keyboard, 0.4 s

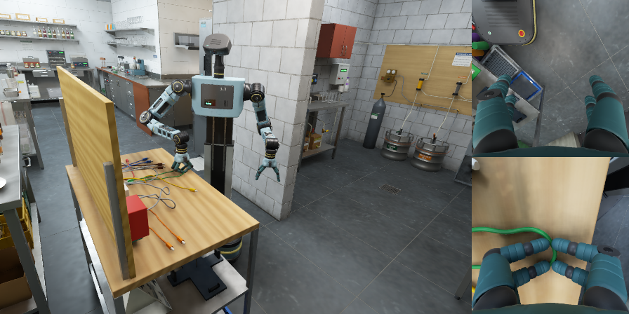R -282 695 1365, 0 100 1, 79 -1 61, 2, tips 19 -9 110, 19 9 110, -19 9 111, -19 -8 111. L 232 706 1377, 0 100 0, 100 0 -6, 112, tips 19 66 131, 19 -66 131, -19 -66 131, -19 66 131. Base. Camera 1540, 2 39 92, 100 -5 0

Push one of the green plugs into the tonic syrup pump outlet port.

R> r2 x2 thumb 0 16 -14 index 0 -21 -23 middle 0 -22 -22 ring 0 20 -22
